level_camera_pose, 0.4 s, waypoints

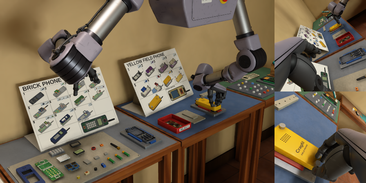R 383 709 1621, 1 100 -1, 81 0 58, 18, tips 15 29 125, 22 64 126, 5 62 125, -12 42 58, -28 39 53. L -223 478 1300, 14 99 11, -64 17 -75, 96, tips 15 12 123, 26 -105 124, 5 -106 125, -16 -106 122, -40 -102 103. Base. Camera 767, -1 36 93, 100 3 0
R596677655501600499581500558018t500500500i500500500m500500500r500500500l500500500 L444620575514599511436517425096t500500500i500500500m500500500r500500500l500500500 B500500500

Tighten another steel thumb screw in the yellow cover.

R596677655500600500502500600019t500501499i500500499m500502500r500498507l500498505
